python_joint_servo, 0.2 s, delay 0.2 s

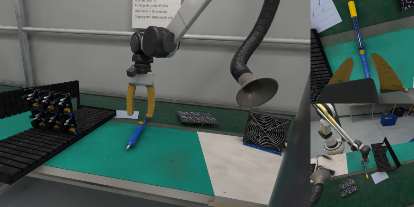R joints -44 42 131 1 91 46, 464 425 69, -2 0 -100, -4 -100 0, 59. Torso joints 27. Camera -120 290 282, 96 13 -26, 15 -99 6
arm.servo_j([-0.769, 0.728, 2.282, 0.013, 1.585, 0.804])
arm.gripper.move(0.059)
torso.move(0.027)

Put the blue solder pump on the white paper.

arm.servo_j([-0.767, 0.747, 2.299, 0.014, 1.586, 0.803])
arm.gripper.move(0.058)
